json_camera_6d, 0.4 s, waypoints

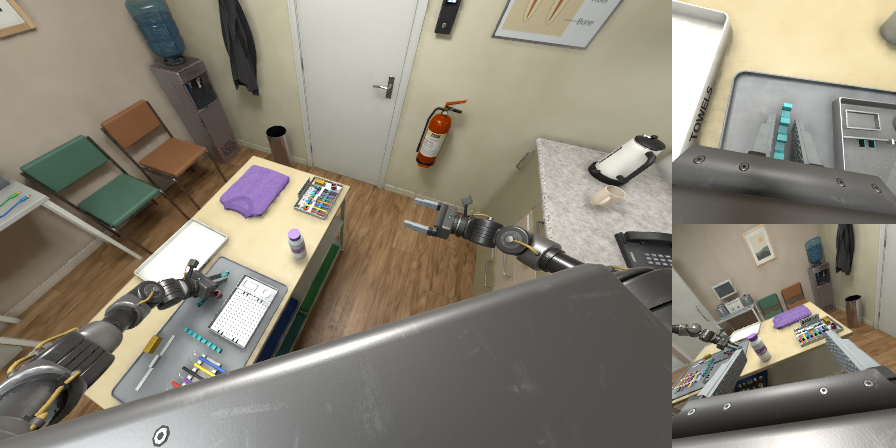R 252 -38 731, -87 -31 40, 50 -63 60, 110. L -459 213 893, 32 -2 95, 86 42 -28, 24. Base. Camera 882, 0 -56 -83
{"right": {"position": [0.252, -0.038, 0.731], "rotation": [-0.064, -0.716, -0.695, 0.496, -0.627, 0.600], "gripper": 0.110}, "left": {"position": [-0.459, 0.213, 0.893], "rotation": [0.392, -0.908, -0.148, 0.864, 0.418, -0.280], "gripper": 0.024}, "base": [0.000, 0.000, 0.000]}

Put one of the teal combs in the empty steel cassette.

{"right": {"position": [0.252, -0.038, 0.731], "rotation": [-0.064, -0.716, -0.696, 0.496, -0.628, 0.600], "gripper": 0.110}, "left": {"position": [-0.459, 0.214, 0.893], "rotation": [0.391, -0.908, -0.146, 0.865, 0.418, -0.279], "gripper": 0.000}, "base": [0.000, 0.000, 0.000]}
